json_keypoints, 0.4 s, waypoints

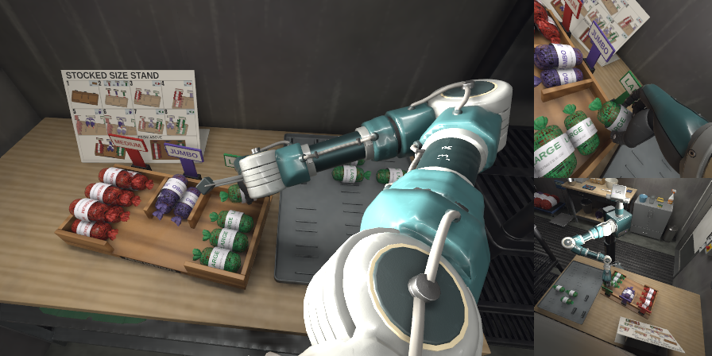R 385 -388 958, 8 -7 -99, 77 -63 11, 33, tips 15 13 124, 15 78 126, 6 45 62, -11 43 56, -22 42 51. Base. Head -55 48. Camera 96 -71 1476, 38 -55 -75, -82 -57 0
{"arm": {"points": [375.0, -379.4, 1077.7, 364.4, -371.3, 955.5, 405.0, -404.7, 961.3], "thumb": [15.0, 13.5, 124.5], "index": [15.0, 77.8, 125.6], "middle": [6.4, 45.0, 62.4], "ring": [-10.5, 43.2, 55.6], "little": [-22.1, 41.8, 51.2]}, "base": [0.0, 0.0, 0.000], "head": [-0.960, 0.838]}

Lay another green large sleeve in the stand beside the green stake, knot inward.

{"arm": {"points": [408.5, -376.4, 1071.5, 406.7, -374.5, 950.1, 422.0, -408.3, 955.1], "thumb": [15.9, 31.8, 121.6], "index": [16.9, 58.9, 122.4], "middle": [6.4, 45.0, 62.3], "ring": [-10.7, 43.6, 55.3], "little": [-21.5, 41.0, 51.4]}, "head": [-0.958, 0.837]}
